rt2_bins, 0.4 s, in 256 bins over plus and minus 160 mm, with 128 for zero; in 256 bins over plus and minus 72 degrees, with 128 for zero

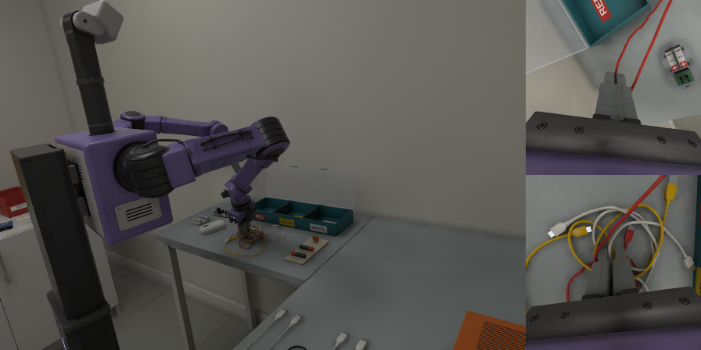R 466 15 30, 20 29 -93, 94 21 27, 8. L 639 251 173, 26 -22 -94, -81 49 -34, 2. Base. Camera -226 -1012 573, 60 76 -26, 76 -64 -12

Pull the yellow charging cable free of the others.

0 127 127 129 129 128 126 209 128 128 128 128 128 128 255 128 128 128
